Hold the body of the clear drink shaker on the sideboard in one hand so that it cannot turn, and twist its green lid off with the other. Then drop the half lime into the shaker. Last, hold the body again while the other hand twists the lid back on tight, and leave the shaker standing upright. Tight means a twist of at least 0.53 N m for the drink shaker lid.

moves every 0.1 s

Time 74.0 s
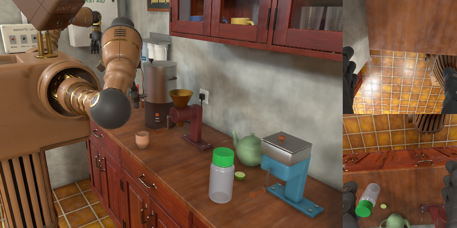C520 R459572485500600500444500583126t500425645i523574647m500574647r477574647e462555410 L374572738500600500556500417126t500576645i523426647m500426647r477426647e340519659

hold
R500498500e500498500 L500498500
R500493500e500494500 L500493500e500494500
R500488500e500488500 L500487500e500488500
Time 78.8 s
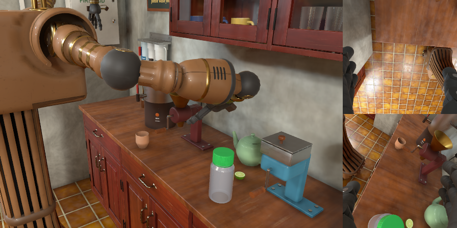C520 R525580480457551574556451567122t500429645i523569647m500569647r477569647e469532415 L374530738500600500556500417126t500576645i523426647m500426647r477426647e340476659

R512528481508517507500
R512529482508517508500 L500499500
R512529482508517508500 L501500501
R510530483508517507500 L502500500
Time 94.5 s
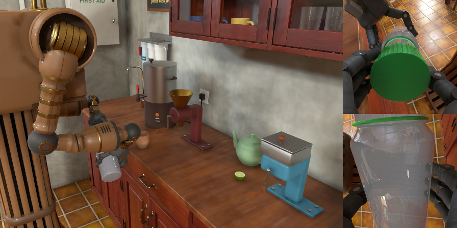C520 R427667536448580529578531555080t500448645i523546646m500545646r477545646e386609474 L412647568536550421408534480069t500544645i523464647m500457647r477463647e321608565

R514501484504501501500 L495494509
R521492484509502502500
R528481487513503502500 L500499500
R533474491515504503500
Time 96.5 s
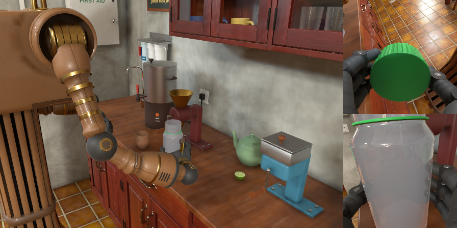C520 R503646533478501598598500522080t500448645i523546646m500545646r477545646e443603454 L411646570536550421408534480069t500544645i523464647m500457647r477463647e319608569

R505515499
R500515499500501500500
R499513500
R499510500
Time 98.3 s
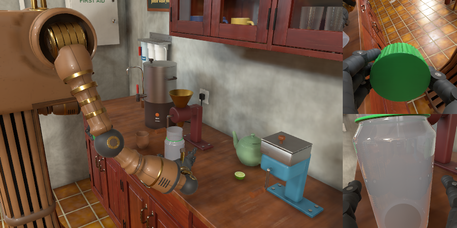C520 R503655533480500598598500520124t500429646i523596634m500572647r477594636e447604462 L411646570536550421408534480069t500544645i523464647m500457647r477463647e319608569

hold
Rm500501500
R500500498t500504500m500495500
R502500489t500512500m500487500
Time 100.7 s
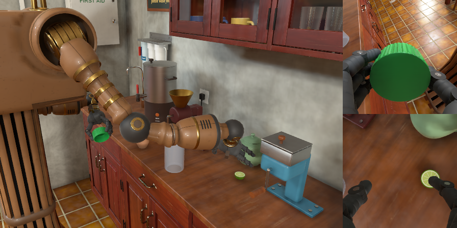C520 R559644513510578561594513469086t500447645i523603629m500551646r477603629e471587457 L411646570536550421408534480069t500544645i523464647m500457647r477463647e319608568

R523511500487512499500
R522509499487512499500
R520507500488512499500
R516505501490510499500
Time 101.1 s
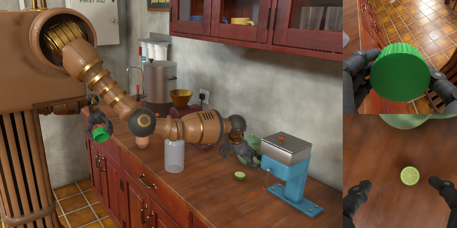C520 R569648513520588543587504451086t500447645i523603629m500551646r477603629e475587467 L411646570536550421408534480069t500544645i523464647m500457647r477463647e319608568

R510504501492507499500
R504503501
R501501501
hold
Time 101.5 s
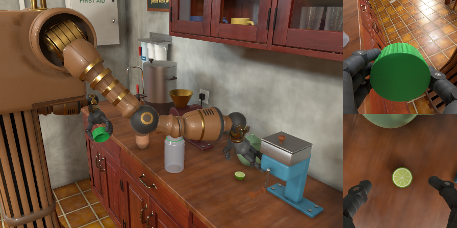C520 R572650513523591536584500445086t500447645i523603629m500551646r477603629e476587472 L411646570536550421408534480069t500544645i523464647m500457647r477463647e319608568

hold
R500508500t500504500m500496500
R500516500500501500500t500505500m500495500
R500521500m500495500
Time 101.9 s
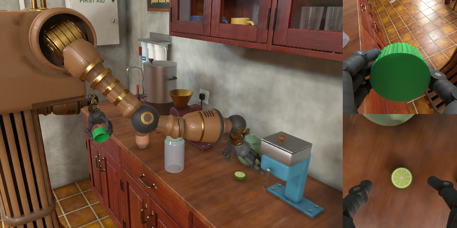C520 R572653513523591535583500445081t500450645i523603629m500548646r477603629e476587473 L411646570536550421408534480069t500544645i523464647m500457647r477463647e319608568

R501523500m500495500
R501522500499500500500m500495500
R501518500t500502500m500495500
R500514500t500503499m500495500
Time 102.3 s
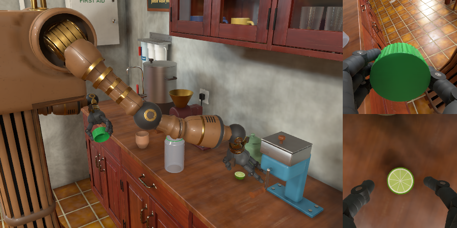C520 R573663513523591535583500445073t500452645i523603629m500543646r477603629e478585478 L411646570536550421408534480069t500544645i523464647m500457647r477463647e319608568

R500511500t500503500m500495500
R500508500t500503500m500495500
R500506500t500504500m500495500
Rt500504500m500495500
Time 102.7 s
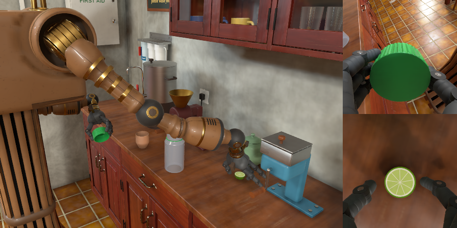C520 R573667513523591535583500445064t500455645i523603629m500537646r477603629e480584481 L411646570536550421408534480069t500544645i523464647m500457647r477463647e319608568

R500500500t500505500m500495500
Rt500505500m500495500
R499499499t500505500m500495500
Rt500505500m500495500
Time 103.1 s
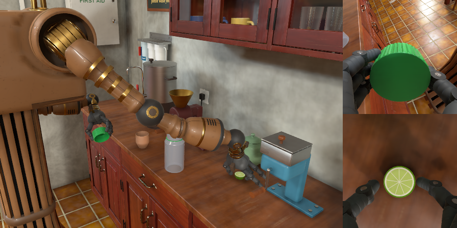C520 R573667513523591535583500445054t500460645i523603629m500532647r477603629e480584480 L411646569536550421408534480069t500544645i523464647m500457647r477463647e319608568

R500500501t500505500m500495500
Rt500505500m500495500
Rt500505500m500495500
Rt500505500m500495500
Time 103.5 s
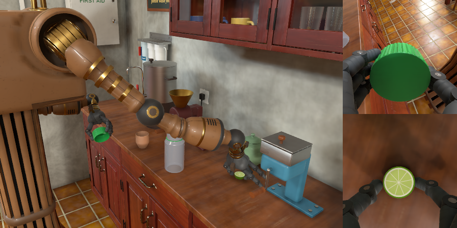C520 R573667513523591535583500445043t500465645i523603629m500526647r477603629e480584481 L411646570536550421408534480069t500544645i523464647m500457647r477463647e319608569

Rt500505500m500495500
Rt500505500m500495500
Rt500502499m500497499
Rt500505499i500497503m500492498r500497503
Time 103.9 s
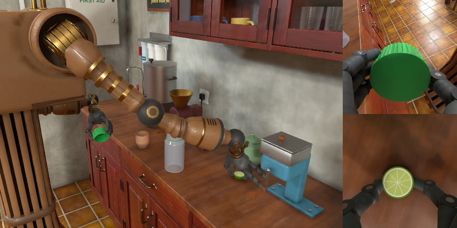C520 R573667513523591535583500445038t500468645i523603629m500524647r477603629e480584481 L411646570536550421408534480069t500544645i523464647m500457647r477463647e319608569

Rt500508498i500494505m500487496r500494505
Ri500494505m500487496r500494505
Rt500510498i500494505m500486496r500494505
Ri500494505r500494505
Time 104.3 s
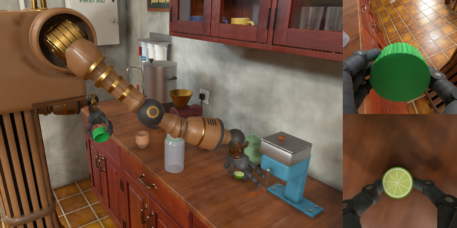C520 R573667513523591535583500445035t500469645i523597634m500522646r477597634e480584481 L411646570536550421408534480069t500544645i523464647m500457647r477463647e319608569

R500499499t500510498i500494505m500486496r500494505
Ri500493505m500485495r500493505
R500497499
R500493499
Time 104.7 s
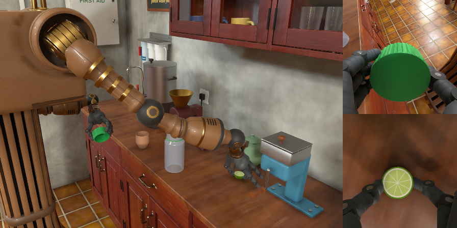C520 R573667513523591535583500445035t500470645i523590639m500522646r477590640e480584481 L411646570536550421408534480069t500544645i523464647m500457647r477463647e319608569

R500488500i500498501r500498501
R500484501501499500500i500498501r500498501
R497478501502498500500i500497502r500497501
R492473503503496500500i500496502r500497502
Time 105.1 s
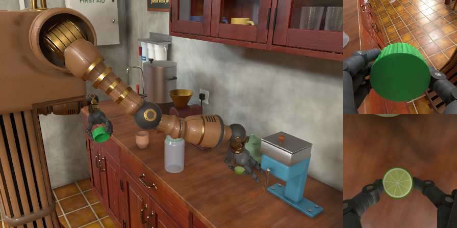C520 R573660513523590536584500446035t500470645i523587641m500522646r477587641e478586476 L411646570536550421408534480069t500544645i523464647m500457647r477463647e319608569

R484471507504491499500r500496502
R475469510506488499500i500498501r500495502
R469468511507487499500i500498501r500498501
R466467510508486499500i500497501r500497501
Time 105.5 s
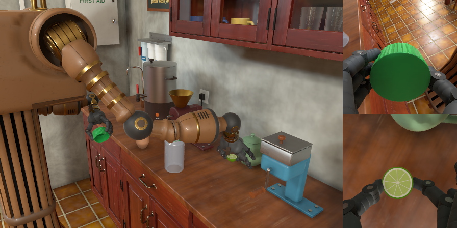C520 R563646517518587546591502460034t500470645i523584643m500522646r477582644e470590464 L411646570536550421408534480069t500544645i523464647m500457647r477463647e319608569

R465468510507487499500r500496502
R466468510506488499500i500498501r500497501
R466467511506488500500i500497501r500497501
R466467511505489500500
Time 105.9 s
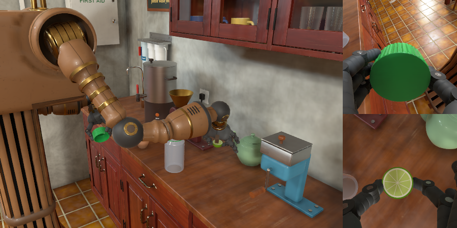C520 R547632522510582556597503478034t500470645i523580644m500522646r477578645e464590451 L411646570536550421408534480069t500544645i523464647m500457647r477463647e319608569

R466467511505489500500
R466467511506489500500
R465470511506488500500
R462474511506487499500
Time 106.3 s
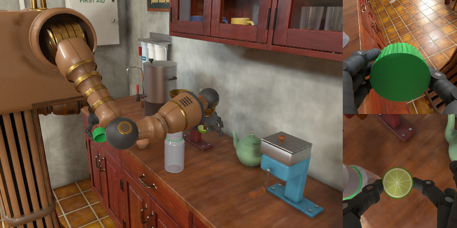C520 R531618527501578563600503495034t500470645i523578645m500522646r477577645e462586441 L411646570536550421408534480069t500544645i523464647m500457647r477463647e319608569

R459481510506488499500
R457488509505488500500
R460495507504489500500
R465501506504491500500
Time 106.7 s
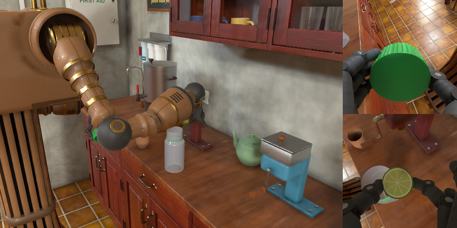C520 R512612532491573567599501513034t500470645i523578645m500522646r477577645e457582433 L411646570536550421408534480069t500544645i523464647m500457647r477463647e319608569

R473506504504494500500
R481510503503496500500
R489510501501497500500
R495508501
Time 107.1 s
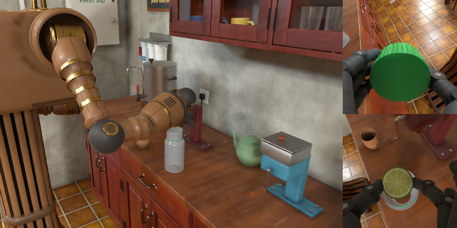C520 R503616533486571569598500520034t500470645i523578645m500522646r477577645e453583430 L411646570536550421408534480069t500544645i523464647m500457647r477463647e319608569

R498505500
hold
R500500499
hold
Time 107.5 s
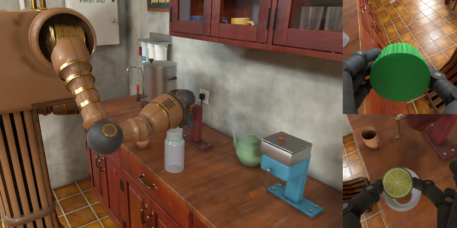C520 R503617533486571569598500520034t500470645i523578645m500522646r477577645e452584431 L411646570536550421408534480069t500544645i523464647m500457647r477463647e319608568

Rm500489497
Rt500502501i500499500m500494499
Rt500486505i500498501m500512504r500499501
Rt500469504i500497501m500533504r500497501
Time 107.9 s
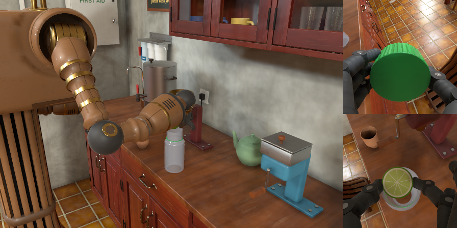C520 R503617533486571569598500520039t500467646i523577645m500524648r477577645e452584431 L411646570536550421408534480069t500544645i523464647m500457647r477463647e319608568

Rt500460500i500497502m500541502
Rt500466496m500535498
Rm500525495
Ri500499500
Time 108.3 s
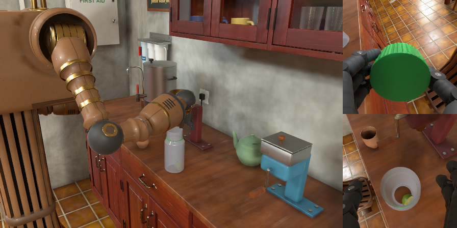C520 R503617533486571569598500520119t500430647i523575647m500566649r477574646e452584431 L411646570536550421408534480069t500544645i523464647m500457647r477463647e319608568

Rt500494498
R500499500t500500499i500497500m500500499r500497500
R502498496502498502500t500502500i500499500m500499500r500498501
R504497490504496505500t500511503i500495502m500495502r500494502
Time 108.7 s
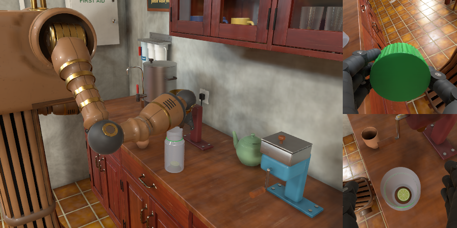C520 R503617532484570570598501521126t500427645i523572647m500572647r477572647e453583430 L411646570536550421408534480069t500544645i523464647m500457647r477463647e319608568

R507500484506495506500t500502500i500499500m500499500r500499500
R508505480509494507500t500508502i500495501m500496501r500495501
R508514478513495508500t500497498i500501499m500501499r500501499
R507524478515497507500t500501500i500500499m500500499r500499500
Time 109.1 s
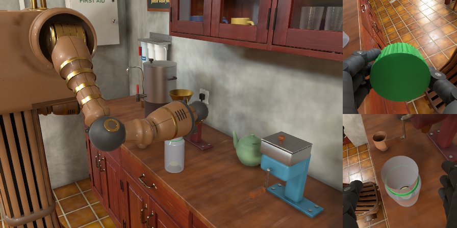C520 R506619524472557577595508529118t500433647i523568648m500569648r477568647e454580428 L411646570536550421408534480069t500544645i523464647m500457647r477463647e319608568

R505532480515499505500t500509502i500496501m500496501r500495501 Lr500518496
R504537481516501504500t500499500i500501500m500501500r500501500
R504539483516502503500t500496498i500500499m500501499r500501499
R504538486515503502500
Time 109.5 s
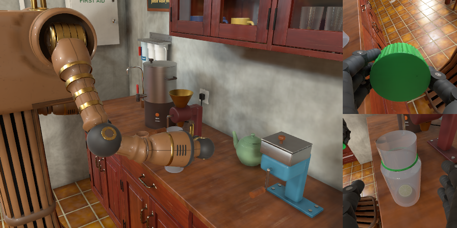C520 R509634516469534589595507531117t500433647i523569647m500569647r477568647e450588435 L411646570536550421408534480069t500544645i523464647m500457647r477464647e319608568

R503536488515504501500t500496498m500500499
R501533490515504501500
R500530492513505501500
R499528494512505501500
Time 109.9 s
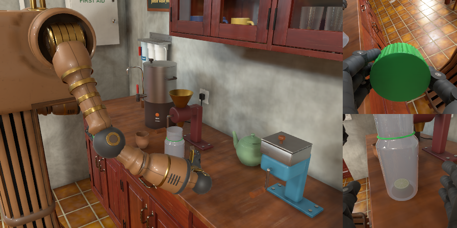C520 R509649511475512596597502525121t500430645i523568646m500569647r477569647e452596448 L411646569536550421408534480069t500544645i523464647m500457647r477464647e319608569

R497523495510504501500
R496516496507503501500
R496509496504502501500
R497503497501501500500
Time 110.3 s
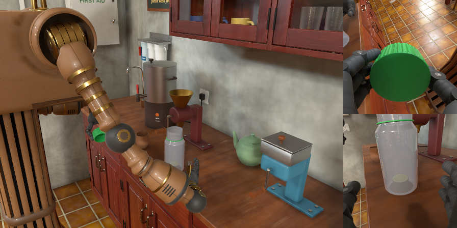C520 R508656509480500598598500520121t500429645i523568646m500569647r477569646e457597459 L411646570536550421408534480069t500544645i523464647m500457647r477464647e319608569

hold
hold
R500499501500500500500t500501500i500498500m500499500r500499500
R498499510t500506500i500494500m500495500r500495500
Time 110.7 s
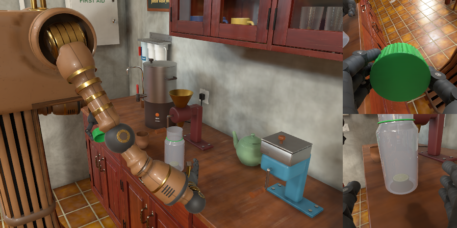C520 R508656509480500598598500520121t500430645i523568646m500568647r477569647e457598458 L411646570536550421408534480069t500544645i523464647m500457647r477464647e319608569

R495500521m500495500r500495500
R493500529i500495500m500495500r500495500
R492499533t500502500i500495500m500495500r500495500
R493499531t500502500i500495500m500495500r500495500
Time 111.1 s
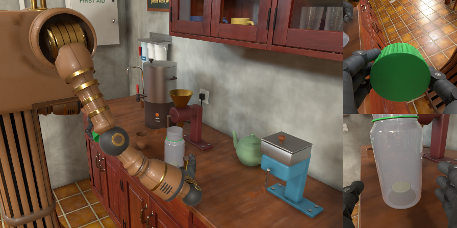C520 R505656521480500598598500520109t500435645i523561646m500562647r477562647e451601459 L411646570536550421408534480069t500544645i523464647m500457647r477464647e319608569

R494500527t500502500i500494500m500495500r500495500
R496500522t500503500i500494500m500495500r500495500
R496500517t500504500i500494500m500495500r500495500
R497499512t500504500i500494500m500495500r500495500
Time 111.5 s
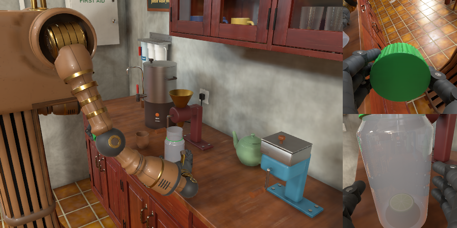C520 R503656531480500598598500520100t500438645i523554646m500556647r477556647e448603462 L411646570536550421408534480069t500544645i523464647m500457647r477464647e319608569

R498500508t500504500i500494500m500495500r500495500
R498500504t500504499i500494500m500495500r500495500
Rt500504499i500494500m500495500r500495500
Rt500504500i500499500m500495500r500495500
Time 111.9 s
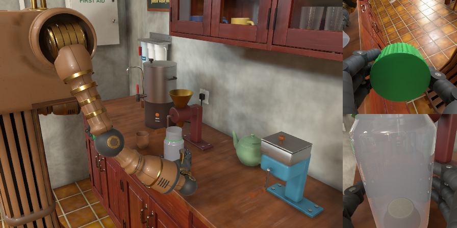C520 R502656534480500598598500520090t500443645i523548646m500550647r477551646e447604463 L411646570536550421408534480069t500544645i523464647m500457647r477464647e319608569

Rt500505500i500501500m500495500r500495500
Rt500505500m500495500r500495500
Rt500506500m500495500r500495500
Ri500497500m500497500r500497500
Rt500517500i500490500m500491500r500492500
Rt500528498i500485500m500486499r500486499
Rt500532497i500485500m500483499r500484499
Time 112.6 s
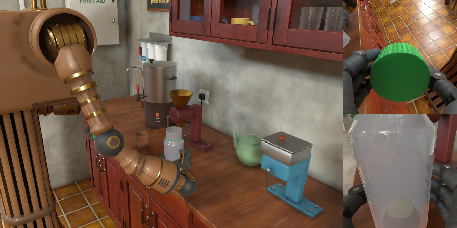C520 R502656534480500598598500520080t500448645i523546647m500546646r477546646e447604463 L411646570536550421408534480069t500544645i523464647m500457647r477464647e319608569

Rt500533496i500483499m500481499r500482499
Rr500481499
hold
Rm500482498
R500499500
R501496500
R500491500499500500500
R496484499497499499500
